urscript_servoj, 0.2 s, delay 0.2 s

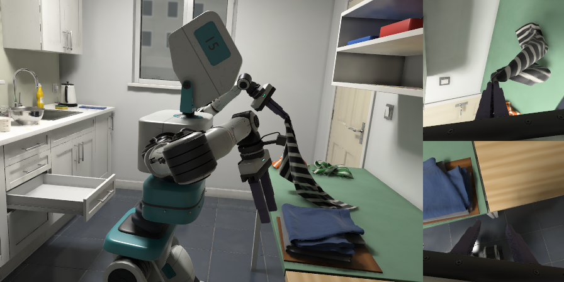R joints 123 65 -97 140 -82 89 -86, 355 -227 979, 34 1 -94, -30 -95 -11, 61. L joints 109 95 -63 118 77 -87 -41, 438 510 1167, 79 23 -57, -46 -40 -79, 3. Torso joints 285. Base. Camera 285 -1120 1353, -11 97 -20, 99 13 7
servoj([2.1545, 1.1303, -1.6844, 2.4476, -1.4280, 1.5522, -1.5039]) # right
rq_move(134) # right
servoj([1.9034, 1.6662, -1.0967, 2.0654, 1.3435, -1.5230, -0.7119]) # left
rq_move(250) # left
set_torso([0.285])
set_base([0.000, 0.000, 0.0000])

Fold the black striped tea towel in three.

servoj([2.1537, 1.1297, -1.6853, 2.4460, -1.4294, 1.5516, -1.5047]) # right
servoj([1.9027, 1.6653, -1.0976, 2.0644, 1.3427, -1.5217, -0.7131]) # left
rq_move(255) # left
set_base([-0.105, 0.000, -0.0023])
